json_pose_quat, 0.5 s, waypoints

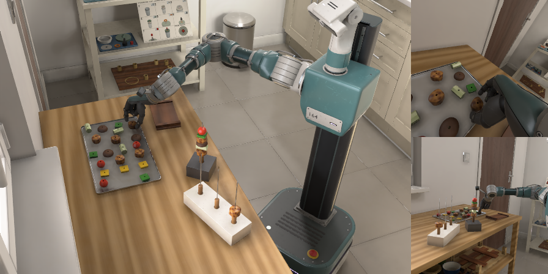R 449 -584 789, 36 -5 -93, -5 -100 3, 27, tips 15 18 124, 15 76 125, 6 43 74, -10 40 66, -21 39 60. Base. Camera 1335 469 1820, -61 -48 -63, -63 78 2
{"arm": {"position": [0.449, -0.584, 0.789], "rotation": [0.021, 0.983, -0.022, 0.182], "gripper": 0.027, "thumb": [0.015, 0.018, 0.124], "index": [0.015, 0.076, 0.125], "middle": [0.006, 0.043, 0.074], "ring": [-0.010, 0.040, 0.066], "little": [-0.021, 0.039, 0.060]}, "base": [0.000, 0.000, 0.000]}

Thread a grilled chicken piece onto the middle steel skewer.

{"arm": {"position": [0.449, -0.584, 0.781], "rotation": [0.018, 0.983, -0.022, 0.180], "gripper": 0.025, "thumb": [0.015, 0.020, 0.124], "index": [0.015, 0.074, 0.125], "ring": [-0.010, 0.039, 0.065], "little": [-0.021, 0.039, 0.059]}}
